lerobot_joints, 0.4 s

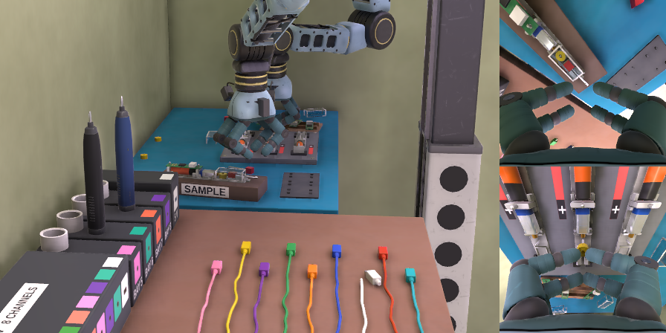R joints -9 11 -42 111 -4 -103 42, 273 -97 35, 0 -16 -99, 100 0 0, 4, tips 19 -10 109, 19 11 109, -19 7 108, -19 -6 108. L joints 70 74 -117 126 -125 58 -76, 291 278 74, 0 0 -100, -77 -64 0, 22, tips 19 19 109, 19 -19 109, -19 -19 109, -19 19 109. Torso joints 875. Base. Camera 160 1763 526, 9 -95 -30, -100 -9 0
{"right_j1.pos": -8.7, "right_j2.pos": 11.3, "right_j3.pos": -41.9, "right_j4.pos": 111.0, "right_j5.pos": -4.4, "right_j6.pos": -103.1, "right_j7.pos": 42.5, "right_grip.pos": 4, "right_thumb_x.pos": 18.8, "right_thumb_y.pos": -9.8, "right_thumb_z.pos": 109.0, "right_index_x.pos": 18.6, "right_index_y.pos": 10.8, "right_index_z.pos": 109.1, "right_middle_x.pos": -18.6, "right_middle_y.pos": 6.6, "right_middle_z.pos": 107.6, "right_ring_x.pos": -18.6, "right_ring_y.pos": -6.3, "right_ring_z.pos": 107.5, "left_j1.pos": 70.2, "left_j2.pos": 73.6, "left_j3.pos": -117.0, "left_j4.pos": 125.7, "left_j5.pos": -125.5, "left_j6.pos": 58.3, "left_j7.pos": -76.5, "left_grip.pos": 20, "left_thumb_x.pos": 18.7, "left_thumb_y.pos": 19.5, "left_thumb_z.pos": 109.3, "left_index_x.pos": 18.6, "left_index_y.pos": -19.0, "left_index_z.pos": 109.2, "left_middle_x.pos": -18.6, "left_middle_y.pos": -19.0, "left_middle_z.pos": 109.3, "left_ring_x.pos": -18.6, "left_ring_y.pos": 18.7, "left_ring_z.pos": 109.2, "t1.pos": 875.5, "forward.pos": 0.0, "left.pos": 0.0, "turn_left.pos": 0.0}

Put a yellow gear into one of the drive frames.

{"right_j1.pos": -8.6, "right_j2.pos": 11.1, "right_j3.pos": -42.0, "right_j4.pos": 110.0, "right_j5.pos": -4.4, "right_j6.pos": -102.3, "right_j7.pos": 42.5, "right_grip.pos": 0, "right_thumb_x.pos": 18.8, "right_thumb_y.pos": -7.4, "right_thumb_z.pos": 107.9, "right_index_x.pos": 18.6, "right_index_y.pos": 5.8, "right_index_z.pos": 106.0, "right_middle_x.pos": -18.6, "right_middle_y.pos": 4.8, "right_middle_z.pos": 106.2, "right_ring_x.pos": -18.6, "right_ring_y.pos": -4.6, "right_ring_z.pos": 106.3, "left_j1.pos": 70.2, "left_j2.pos": 73.6, "left_j3.pos": -117.0, "left_j4.pos": 125.7, "left_j5.pos": -125.5, "left_j6.pos": 58.3, "left_j7.pos": -76.5, "left_grip.pos": 20, "left_thumb_x.pos": 18.9, "left_thumb_y.pos": 20.2, "left_thumb_z.pos": 109.3, "left_index_x.pos": 18.6, "left_index_y.pos": -19.5, "left_index_z.pos": 109.4, "left_middle_x.pos": -18.6, "left_middle_y.pos": -18.7, "left_middle_z.pos": 109.1, "left_ring_x.pos": -18.6, "left_ring_y.pos": 18.3, "left_ring_z.pos": 108.9, "t1.pos": 875.5, "forward.pos": 0.0, "left.pos": 0.0, "turn_left.pos": 0.0}
